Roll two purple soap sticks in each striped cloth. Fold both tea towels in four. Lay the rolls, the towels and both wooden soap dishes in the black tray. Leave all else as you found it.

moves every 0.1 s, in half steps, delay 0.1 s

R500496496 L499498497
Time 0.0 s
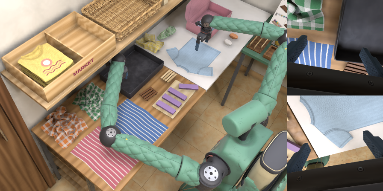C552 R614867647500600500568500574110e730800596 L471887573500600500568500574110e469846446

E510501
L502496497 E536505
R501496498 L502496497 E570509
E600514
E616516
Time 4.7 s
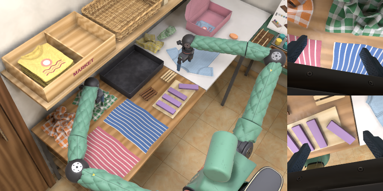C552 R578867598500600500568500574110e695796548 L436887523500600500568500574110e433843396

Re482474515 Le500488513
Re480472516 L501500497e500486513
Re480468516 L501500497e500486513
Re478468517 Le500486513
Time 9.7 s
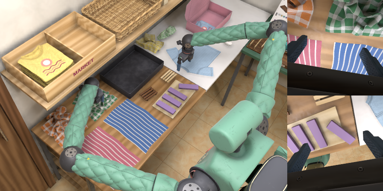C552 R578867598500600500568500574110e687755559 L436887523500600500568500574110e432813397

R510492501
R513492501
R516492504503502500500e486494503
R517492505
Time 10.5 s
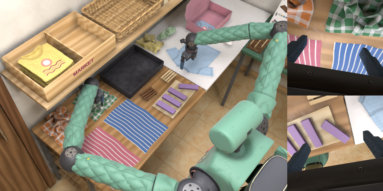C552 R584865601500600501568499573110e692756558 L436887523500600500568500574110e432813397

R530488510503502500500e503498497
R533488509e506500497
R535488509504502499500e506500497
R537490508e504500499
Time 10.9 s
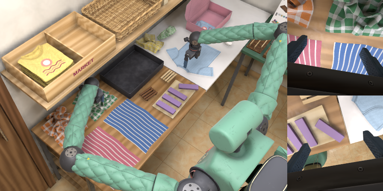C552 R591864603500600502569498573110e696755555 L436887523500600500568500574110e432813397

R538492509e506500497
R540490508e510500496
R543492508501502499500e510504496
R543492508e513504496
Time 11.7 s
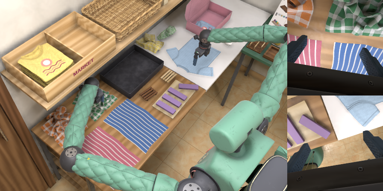C552 R607862608501600504570496571110e709757549 L436887523500600500568500574110e432813397

R542500502
R541502501
R542504499
R541506498500500500500e518528498
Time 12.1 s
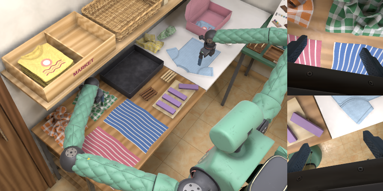C552 R615863609501600505571496571110e715759546 L436887523500600500568500574110e432813397

R540508497499498501500e524536498
R537510494e523540500
R534510494e518540501
R530514493497498500500e520548503
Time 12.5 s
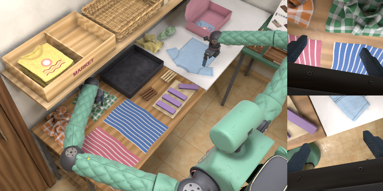C552 R623866609500600504570497571110e722762542 L436887523500600500568500574110e432813397

R528514491e518552504
R525516491499496501500e518554504
R521518490499496501500e521558504
R517520488497496503500e520562505
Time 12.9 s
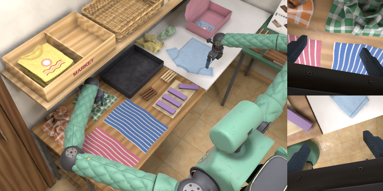C552 R628870608499600503569499573110e727767540 L436887523500600500568500574110e432813397

R514522486497494503500e517564505
R511522486499494501500e517568505
R505522486497494500500e514568508
R503520486497494500500e510564510
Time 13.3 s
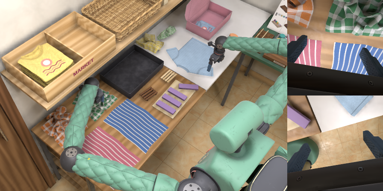C552 R631875606497600501566501575110e732775539 L436887523500600500568500574110e432814397

R500526483497492503500e507566510
R496524484497492503500e502564513
R491522483497490503500e502566513
R490522485499490501500e497560514
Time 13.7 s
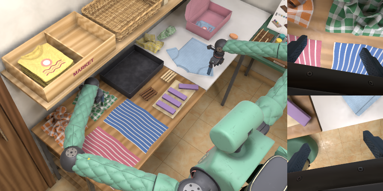C552 R630881603496600498562504578110e734783538 L436887523500600500568500574110e432813397

R486522483499490501500e492556517
R484520485499490501500e492558517
R481518485499490501500e488554519
R477518483499490501500e486554520
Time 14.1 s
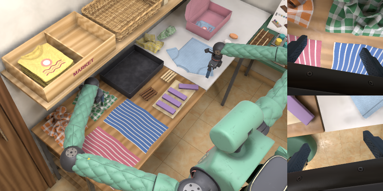C552 R628886600495600496556506583110e735791539 L436887523500600500568500574110e432813397

R479520482499490501500e482554521
R474514486499488501500e483548520
R474514486499488501500e479544524
R473512485499488501500e478540523
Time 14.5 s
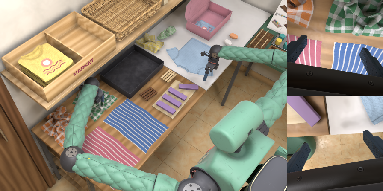C552 R623890598494600495549508587110e733798541 L436887523500600500568500574110e432813397

R470510485500488500500e478536523
R470510485500486500500e475534523
R469508486501486501500e472534526
R472506486501488501500
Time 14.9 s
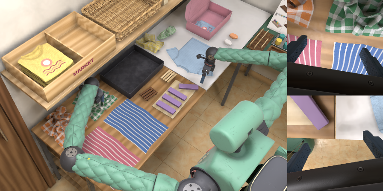C552 R616893595494600494541508591110e730803544 L436887523500600500568500574110e432813397

R473504488500488500500
R470502488501488499500
R470502488501488499500e468526524 Le504508518
R472500489503488500500e472522523
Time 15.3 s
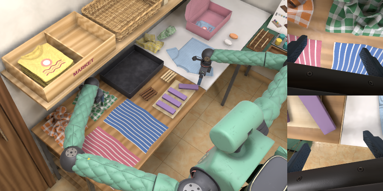C552 R610894593495600494533507594110e727808547 L436887523500600500568500574110e432813397

R473498490503488500500e471520524
R474500489501490499500e471520524
R474496492501490499500e469514523 Le504506518
R476496493503490500500e472510523
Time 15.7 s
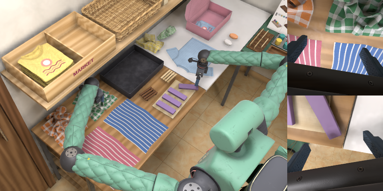C552 R605895592496600494525506596110e723810550 L436887523500600500568500574110e432814397

R476494493503490500500e471510522
R479492493503490500500e468508522
R480494492501490499500e468508522
R482494493503490497500e472506520
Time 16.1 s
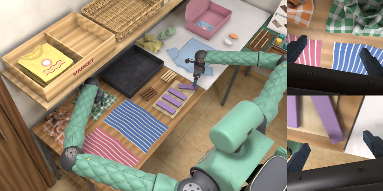C552 R600895591497600496518505598110e720811553 L436887523500600500568500574110e432814397

R483494495504492499500e469504520
R484494496503492500500
R486492495501494499500
R487492493501494499500
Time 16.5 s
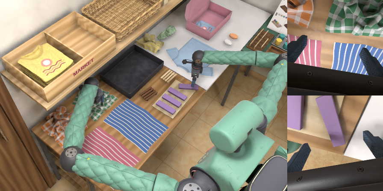C552 R597894590498600497512503599110e717810555 L436887523500600500568500574110e432813397

R487492496501494499500
R489494497503494500500e476500516
R491494497503496500500e478496514
R493492496503496500500
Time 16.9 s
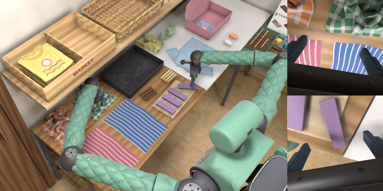C552 R594893590499600499508501600110e714811556 L436887523500600500568500574110e432814397

R493494496501496499500
R494494497
R494494497501498499500
hold
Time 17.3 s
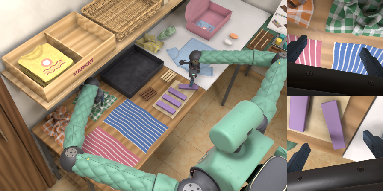C552 R593893590500600499506501600110e713810557 L436887523500600500568500574110e432814397

hold
R500496497
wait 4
R500494494
R498492493
hold
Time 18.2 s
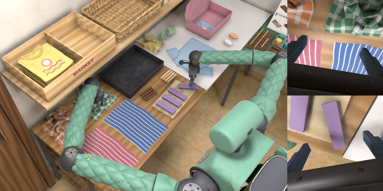C552 R592892589500600500506500600110e713810557 L436887523500600500568500574110e432814397

hold
hold
R504538501500498500460
R509576506500498500460
R507588504500498500460e469516517
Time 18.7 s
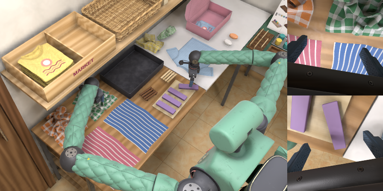C552 R592894589500600500505500600110e712810558 L436887523500600500568500574110e432814397

R504570501
R501554499
R501542496501500499473
R499520496
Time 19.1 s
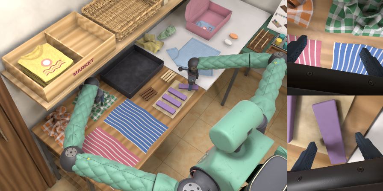C552 R594911591500600499505501600070e709813559 L436887523500600500568500574110e432814397

R500504497501500501500
hold
hold
hold
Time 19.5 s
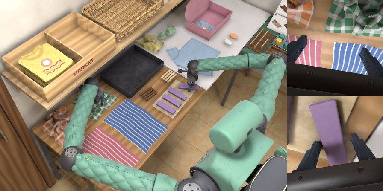C552 R594914590500600500505500600064e709814560 L436887523500600500568500574110e432813397

hold
R499496499500500500466
hold
R500496497
hold
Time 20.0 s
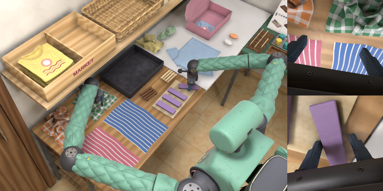C552 R593914590500600500504500600047e708814560 L436887523500600500568500574110e432814397

hold
hold
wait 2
R499464496
R494436492
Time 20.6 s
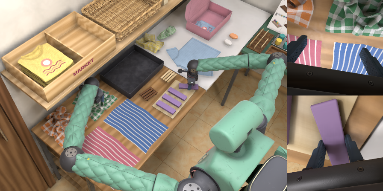C552 R593914590500600500504500600039e709814560 L436887523500600500568500574110e432814397

R486430483500496500500
R476444473500490500500
R454458452500484500500
R433468434500480500500e441500532
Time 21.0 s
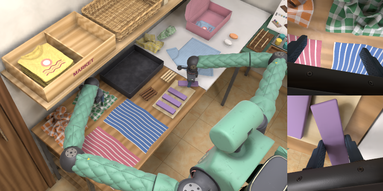C552 R590902587500600500500500600039e710812559 L436887523500600500568500574110e432813397

R420478425500476497500
R421486423501476499500
R427494423500476500500
R427496423499476501500
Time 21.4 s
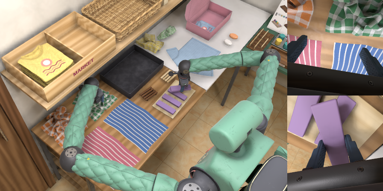C552 R574899572501600501484499599039e699812565 L436887523500600500568500574110e432814397

R427496423499476501500e413512532
R425498422500476500500e407510532
R423496419500474500500e399514530
R423498419500474500500e399514527
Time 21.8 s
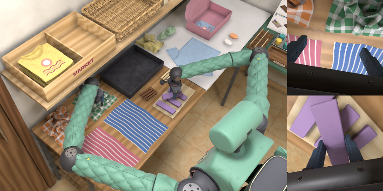C552 R559899556500600500467500594039e683814571 L436887523500600500568500574110e432814397

R424498420500476500500e398514524
R425498422500476500500e394516520
R428498422500476500500e396516515
R430500423499476501500e393516510
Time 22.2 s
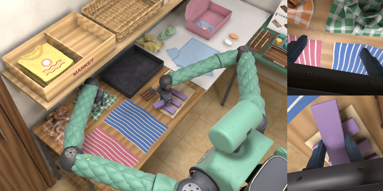C552 R543899541501600500451500587039e664817575 L436887523500600500568500574110e432814397

R431500425499476501500e395514507
R434500427500476500500
R437500430501474501500
R441502434501476501500
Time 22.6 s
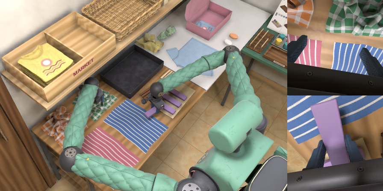C552 R529900526501600500436500577039e644819577 L436887523500600500568500574110e432813397

R447502440500478500500
R450506443500480500500e414510491
R454516447500486500500
R457528452
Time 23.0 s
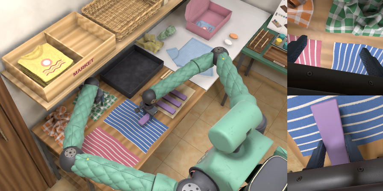C552 R518901514500600500425500567039e627821576 L436887523500600500568500574110e432813397

R461540454500496500500
R467544462
R481528476
R493508490
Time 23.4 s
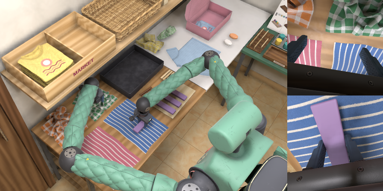C552 R511910506501600500424501565039e614826573 L436887523500600500568500574110e432813397

hold
hold
hold
hold
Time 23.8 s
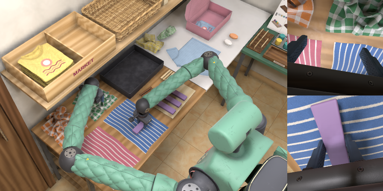C552 R510910505500600500424500565039e613827573 L436887523500600500568500574110e432813397

R501498499
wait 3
R501500499
R501504499
R501508499
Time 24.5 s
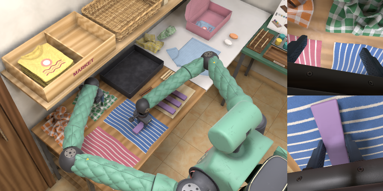C552 R510911506500600500424500565039e613828573 L436887523500600500568500574110e432813397

R500508497
R500508497
R501508499
R501510499
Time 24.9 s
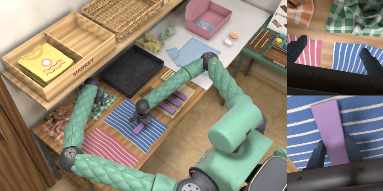C552 R510913506501600500424500565039e613829572 L436887523500600500568500574110e432813397

R501508499
R501508499
R501506499
R500508497
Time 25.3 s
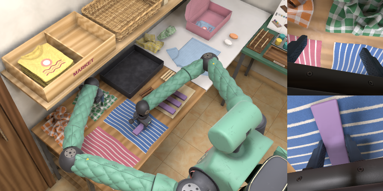C552 R511916506501600500424500565039e613830572 L436887523500600500568500574110e432813397

R500506497
R501496499
hold
hold
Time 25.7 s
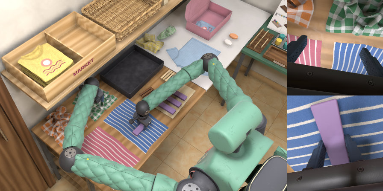C552 R511916506500600500424500565039e613831572 L436887523500600500568500574110e432813397

R500498497
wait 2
R501498499500500500521
R500498497
hold
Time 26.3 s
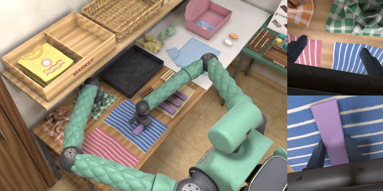C552 R510916506500600500424500565039e613831572 L436887523500600500568500574110e432813397

hold
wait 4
R503496497
hold
hold
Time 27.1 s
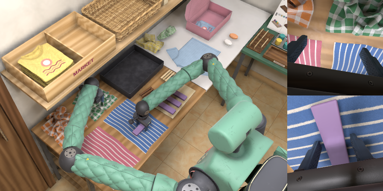C552 R510916505500600500424500565060e613831572 L436887523500600500568500574110e432813397

R501466501
R504438504
R510426513501508501500
R523438522500518500500
